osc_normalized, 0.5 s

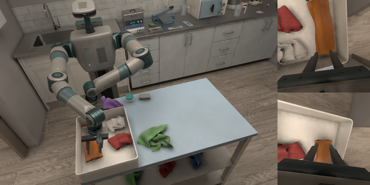R 795 -110 915, 1 -25 -97, 0 -97 25, 51. L 584 -106 911, 0 -20 -98, 0 -98 20, 50. Base. Camera 1365 52 1761, -74 14 -66, 26 96 -7

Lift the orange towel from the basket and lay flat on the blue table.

[-0.008, -0.040, -0.109, 0.332, 0.003, 0.001, 0.19, -0.001, -0.039, -0.099, 0.321, 0.003, 0.000, 0.22, 0.000, 0.000, 0.000]
